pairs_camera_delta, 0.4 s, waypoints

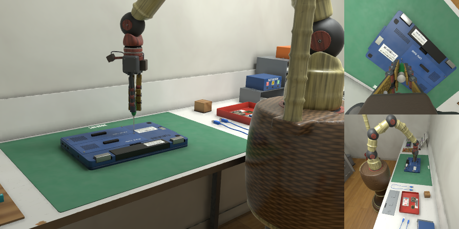R -134 -30 1263, -1 96 26, -17 26 -95, 13. Base. Camera 448, 2 -96 -27

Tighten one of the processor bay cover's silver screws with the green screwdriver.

position x=+0 y=-2 z=-1 rotation rx=+1.0 ry=-42.7 rz=-11.8 grip=-12 | base forward=+1 left=+0 turn_left=+0.0
